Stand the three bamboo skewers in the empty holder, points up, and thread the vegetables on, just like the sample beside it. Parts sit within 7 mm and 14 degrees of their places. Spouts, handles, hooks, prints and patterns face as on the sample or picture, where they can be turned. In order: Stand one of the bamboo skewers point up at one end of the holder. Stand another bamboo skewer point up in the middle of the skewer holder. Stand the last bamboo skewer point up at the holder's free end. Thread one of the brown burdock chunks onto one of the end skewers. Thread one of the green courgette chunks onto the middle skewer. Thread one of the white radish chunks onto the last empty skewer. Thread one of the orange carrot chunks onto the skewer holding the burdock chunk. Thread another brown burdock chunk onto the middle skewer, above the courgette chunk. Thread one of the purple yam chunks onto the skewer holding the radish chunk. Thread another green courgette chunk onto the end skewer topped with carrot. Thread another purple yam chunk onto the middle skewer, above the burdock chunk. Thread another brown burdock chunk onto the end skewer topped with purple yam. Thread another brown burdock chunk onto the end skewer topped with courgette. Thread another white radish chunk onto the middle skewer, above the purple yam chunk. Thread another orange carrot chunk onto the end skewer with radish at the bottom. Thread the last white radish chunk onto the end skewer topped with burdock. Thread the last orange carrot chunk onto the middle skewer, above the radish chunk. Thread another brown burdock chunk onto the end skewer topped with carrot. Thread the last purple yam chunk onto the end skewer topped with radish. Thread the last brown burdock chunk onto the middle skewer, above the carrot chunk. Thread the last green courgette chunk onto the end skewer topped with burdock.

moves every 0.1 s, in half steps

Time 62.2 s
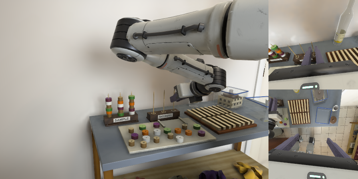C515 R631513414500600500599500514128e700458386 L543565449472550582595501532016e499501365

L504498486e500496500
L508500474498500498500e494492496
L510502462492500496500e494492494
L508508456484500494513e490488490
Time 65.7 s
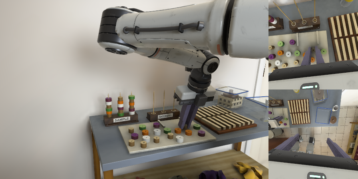C515 R631513414500600500599500514128e700457387 L547581418489594532595500532017e493496359

L500490500500500500496
L498478500
L494466506
L484458514e492474490
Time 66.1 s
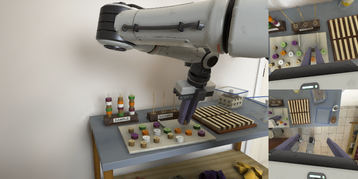C515 R631513414500600500599500514128e700457387 L546576419489594532595500532017e492495358

L468446528
L454438540
L446434548
L444430550
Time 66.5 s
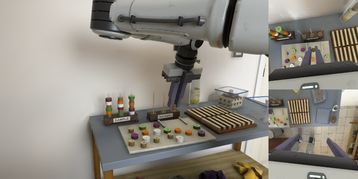C515 R631513414500600500599500514128e700457387 L536562428490594532595500532017e490489355

L444432550
L442434552
L446442550
L452454542
